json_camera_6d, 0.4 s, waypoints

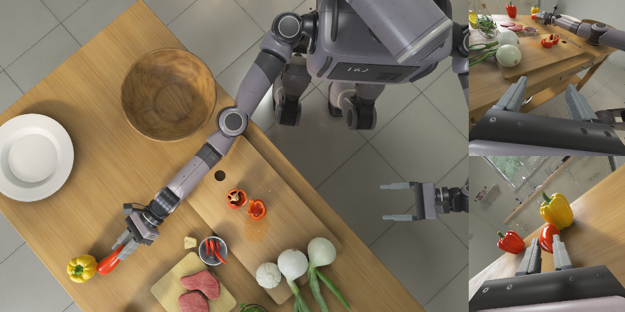R -332 276 1162, -68 73 9, -58 -60 55, 24. L 417 126 1096, -91 8 41, -4 -99 11, 72. Camera 1236, 0 -11 -99
{"right": {"position": [-0.332, 0.276, 1.162], "rotation": [-0.455, -0.323, -0.830, -0.575, -0.605, 0.551], "gripper": 0.024}, "left": {"position": [0.417, 0.126, 1.096], "rotation": [-0.416, -0.084, -0.905, -0.038, -0.993, 0.109], "gripper": 0.072}}

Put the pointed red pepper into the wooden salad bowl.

{"right": {"position": [-0.343, 0.264, 1.163], "rotation": [-0.437, -0.356, -0.826, -0.515, -0.653, 0.555], "gripper": 0.019}, "left": {"position": [0.417, 0.126, 1.096], "rotation": [-0.416, -0.084, -0.905, -0.038, -0.993, 0.110], "gripper": 0.072}}
